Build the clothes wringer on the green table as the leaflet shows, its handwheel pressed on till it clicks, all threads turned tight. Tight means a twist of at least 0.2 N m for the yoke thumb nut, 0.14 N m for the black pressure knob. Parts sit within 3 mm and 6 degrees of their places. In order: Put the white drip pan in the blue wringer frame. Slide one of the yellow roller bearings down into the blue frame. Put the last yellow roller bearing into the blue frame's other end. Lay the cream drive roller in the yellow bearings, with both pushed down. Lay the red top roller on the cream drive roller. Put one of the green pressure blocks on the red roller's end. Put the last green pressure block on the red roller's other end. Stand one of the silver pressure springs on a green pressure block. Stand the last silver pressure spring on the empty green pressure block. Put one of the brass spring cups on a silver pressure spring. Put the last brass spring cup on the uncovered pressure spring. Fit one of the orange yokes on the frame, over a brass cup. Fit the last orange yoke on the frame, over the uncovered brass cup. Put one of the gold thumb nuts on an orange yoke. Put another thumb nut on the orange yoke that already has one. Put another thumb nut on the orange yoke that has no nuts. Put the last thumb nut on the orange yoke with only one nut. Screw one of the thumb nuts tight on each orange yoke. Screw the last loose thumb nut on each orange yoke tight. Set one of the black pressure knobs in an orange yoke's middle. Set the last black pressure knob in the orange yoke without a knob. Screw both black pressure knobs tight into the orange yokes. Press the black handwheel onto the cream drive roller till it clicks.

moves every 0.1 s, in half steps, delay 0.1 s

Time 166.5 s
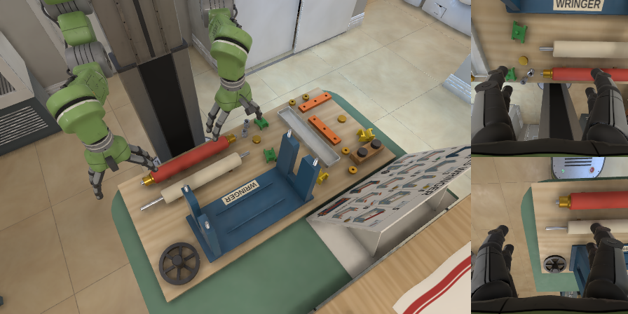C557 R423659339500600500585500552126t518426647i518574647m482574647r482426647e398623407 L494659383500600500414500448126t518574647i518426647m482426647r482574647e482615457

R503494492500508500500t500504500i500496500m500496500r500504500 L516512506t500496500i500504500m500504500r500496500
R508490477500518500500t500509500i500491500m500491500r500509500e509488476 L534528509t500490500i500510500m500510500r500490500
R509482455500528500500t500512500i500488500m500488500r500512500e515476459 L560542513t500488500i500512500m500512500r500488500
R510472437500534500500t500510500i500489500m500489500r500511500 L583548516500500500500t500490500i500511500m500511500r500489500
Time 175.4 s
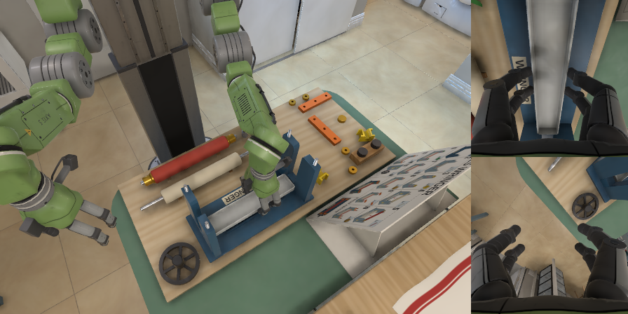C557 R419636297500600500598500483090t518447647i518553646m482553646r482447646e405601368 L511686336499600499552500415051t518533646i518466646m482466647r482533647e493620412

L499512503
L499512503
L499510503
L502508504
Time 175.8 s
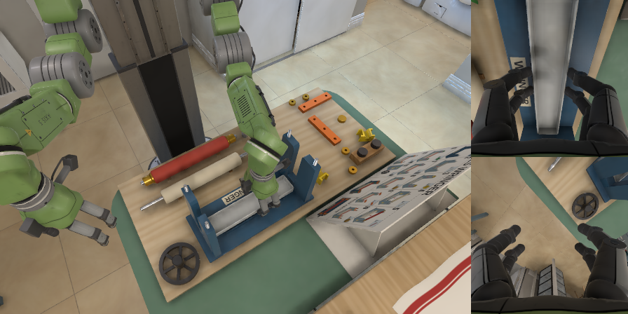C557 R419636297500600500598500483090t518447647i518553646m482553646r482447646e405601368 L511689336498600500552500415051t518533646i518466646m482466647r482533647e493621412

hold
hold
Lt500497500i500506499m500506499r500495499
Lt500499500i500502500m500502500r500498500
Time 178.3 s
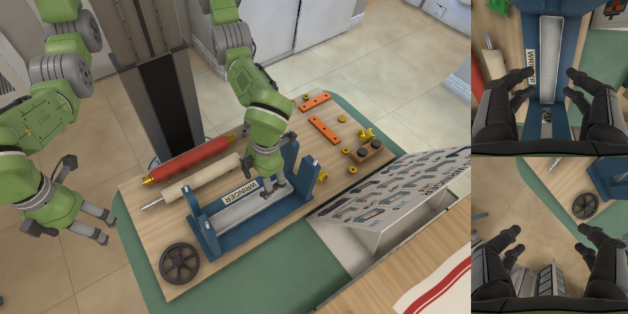C557 R419636297500600500598500483090t518447647i518553646m482553646r482447646e405601368 L513657338500600497558497419043t518530646i518471646m482471646r482529646e494612413

L559408540493458499500t500493499i500510498m500510498r500490498
L573422547493448499500t500507502i500491502m500491502r500509502
L583434551493440499500t500504501
L590452553494432501500
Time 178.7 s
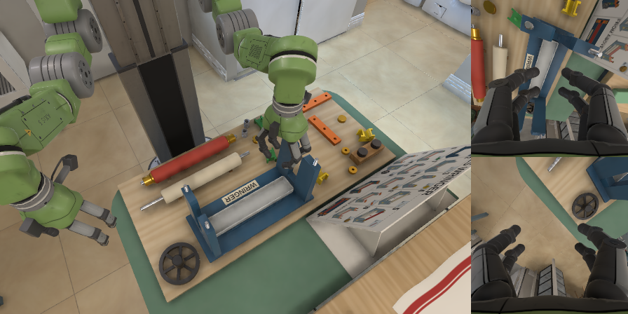C557 R419636297500600500598500483090t518447647i518553646m482553646r482447646e405601368 L527640347503600491583492445041t518529646i518472646m482473646r482528646e499608419

L596472552495426504500
L598498549498424505500
L594524542501422508500
L584552533504424509500
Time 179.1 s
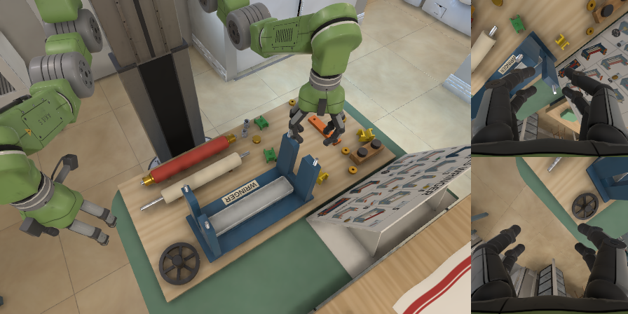C557 R419636297500600500598500483090t518447647i518553646m482553646r482447646e405601368 L548639356504599491600496497045t518531647i518469646m482470647r482531646e507609421

L569576525506430508500
L551596517507440506500
L532606508508452503500
L514608503506462504500
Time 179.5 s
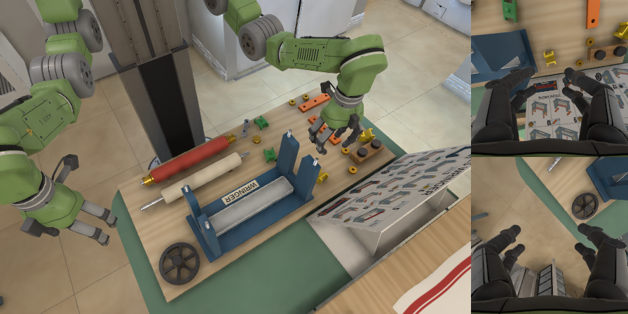C557 R420636297500600500598500483090t518447647i518553646m482553646r482447646e405601368 L560658360501600498591500541045t518531647i518469646m482470647r482531646e514618420

L501608497503468503500
L494596496502476499500
L490570498499486498500
L491542499497494499500
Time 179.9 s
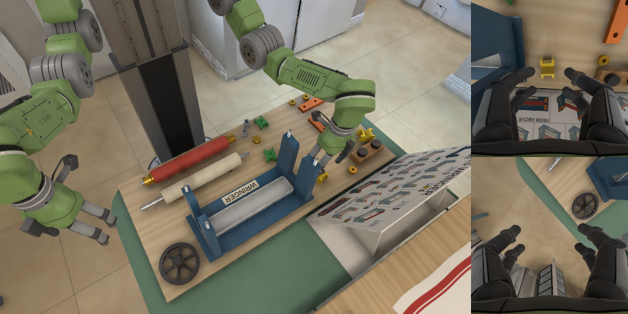C557 R419636297500600500598500483090t518447647i518553646m482553646r482447646e405601368 L560678359500600500582500557045t518531647i518469646m482470647r482531646e513623420

Le497482499
L498502501
L498498501500500500500
hold
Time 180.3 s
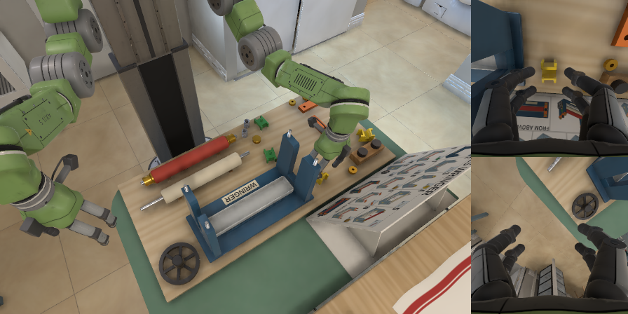C557 R419636297500600500598500483090t518447647i518553646m482553646r482447646e405601368 L559680359500600500582500558045t518531647i518469646m482470647r482531646e513624421

hold
L500512500500498500500
L499526498
L497538499500498500500
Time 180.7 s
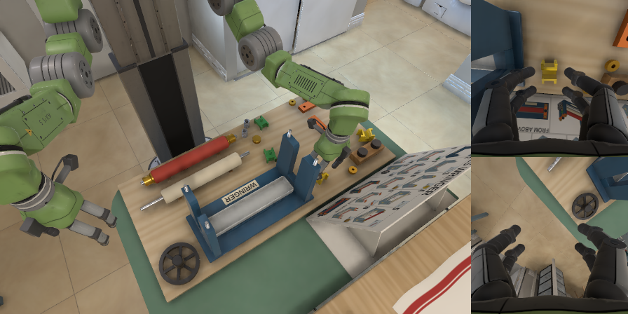C557 R419636297500600500598500483090t518447647i518553646m482553646r482447646e405601368 L559683358500600500581500559045t518531647i518469646m482470647r482531646e513624420

L498542501500498500500
L499536503500498500500
L501520502499498498500t500497500i500502500m500503500r500498500
L499508503t500492500i500508500m500508500r500492500
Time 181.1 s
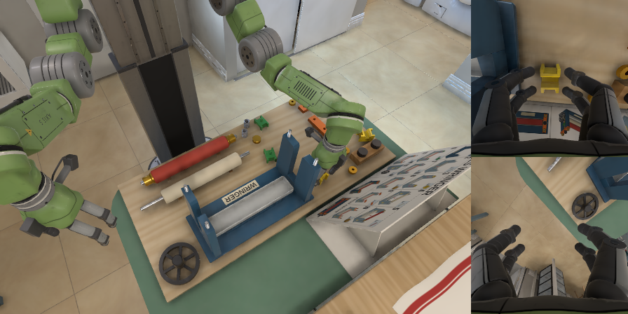C557 R419636297500600500598500483090t518447647i518553646m482553646r482447646e405601368 L559690358500600500580500560045t518530647i518469646m482470647r482531646e513625420

Lt500489500i500511500m500511500r500488500
L499500503t500491498i500514497m500514497r500486497
Lt500499500i500501500m500501500r500499500
Lt500491497i500512496m500513496r500488496
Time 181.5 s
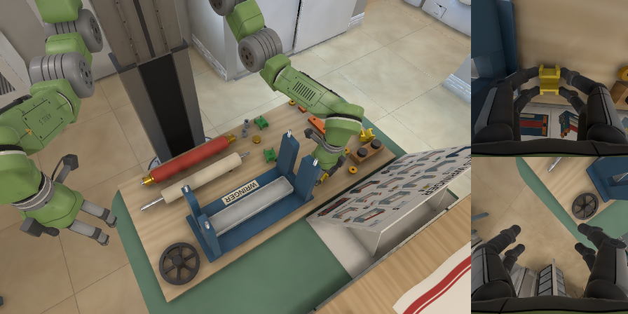C557 R419636297500600500598500483090t518447647i518553646m482553646r482447646e405601368 L559691358500600500580500560029t518523646i518478646m482478646r482523646e513625420

Lt500476491i500530487m500531486r500469486
L499498503t500465481i500546472m500547471r500453471
Lt500465480i500547470m500547469r500453470
L499496503t500469483i500543475m500543474r500458475
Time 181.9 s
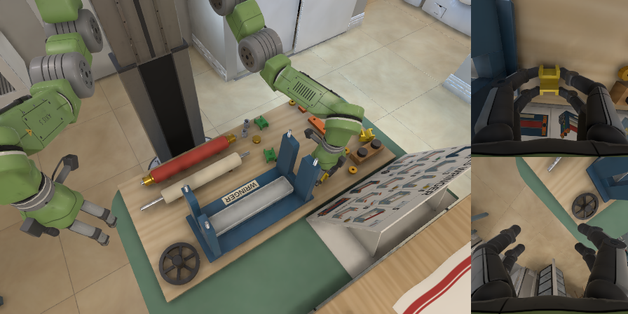C557 R419636297500600500598500483090t518447647i518553646m482553646r482447646e405601368 L559691358500600500580500560025t518519646i518478646m482479646r482520645e513625420

L499484503t500472486i500540478m500541477r500461478
L499466503t500473487i500539479m500540478r500462480
L499438503t500474487i500539480m500539479r500463480
L501410502i500538480
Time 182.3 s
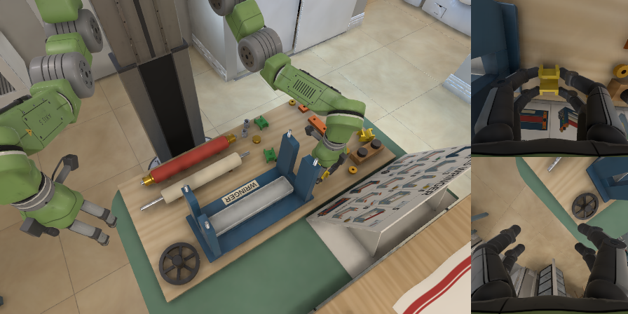C557 R419636297500600500598500483090t518447647i518553646m482553646r482447646e405601368 L559684358500600500580500560025t518519646i518478646m482479646r482520645e513624420

L499394503t500474488m500538480r500464481
L496386502
L485386500
L473388498500502500500
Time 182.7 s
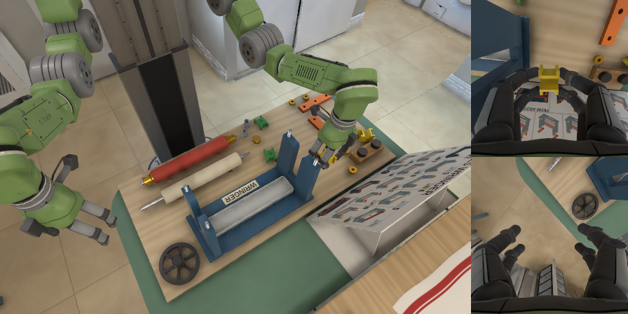C557 R419636297500600500598500483090t518447647i518553646m482553646r482447646e405601368 L558661358501600500580500560025t519520646i518478646m482479646r482520645e513619419

L456396495t500475488i500537481r500465482
L441404489498504501500m500537480
L420420482498504501500
L409438476498504501500
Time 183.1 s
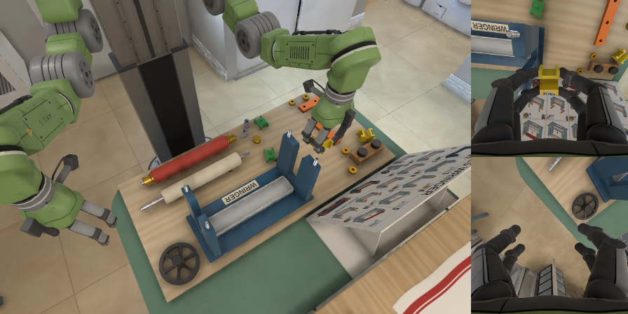C557 R419636297500600500598500483090t518447647i518553646m482553646r482447646e405601368 L546642355501600498581500558025t519520646i518478646m482479646r482520645e508609418

L401458467500504500500
L397474459500506500500
L397488453
L401498447501504502500
